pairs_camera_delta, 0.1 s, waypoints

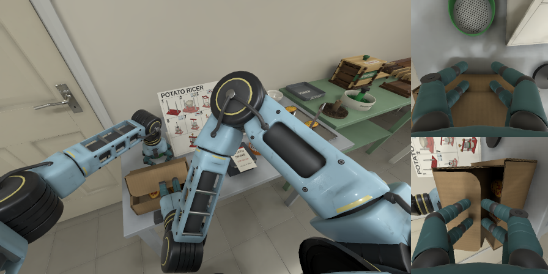R -111 165 519, -29 -27 92, 15 94 32, 15, tips 19 -21 130, 19 10 129, -19 11 129, -19 -19 130. L -190 89 666, -5 59 80, 95 -23 23, 36, tips 19 26 131, 19 -26 131, -19 -26 131, -19 26 131. Base. Head -22 44. Camera 607, 0 -72 -70

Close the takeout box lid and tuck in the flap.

R: position x=-1 y=+4 z=+9 rotation rx=-4.8 ry=+1.0 rz=-1.1 grip=+16 thumb thumb_x=+0 thumb_y=-3 thumb_z=+0 index index_x=+0 index_y=+13 index_z=+1 middle middle_x=+0 middle_y=+12 middle_z=+1 ring ring_x=+0 ring_y=-4 ring_z=+1 | L: position x=+0 y=+0 z=+0 rotation rx=+0.0 ry=+0.0 rz=+0.1 grip=+1 thumb thumb_x=+0 thumb_y=+1 thumb_z=+0 index index_x=+0 index_y=+0 index_z=+0 middle middle_x=+0 middle_y=+0 middle_z=+0 ring ring_x=+0 ring_y=+1 ring_z=+0 | base forward=+0 left=+0 turn_left=+0.0 | head pan=+0.7 tilt=+0.1
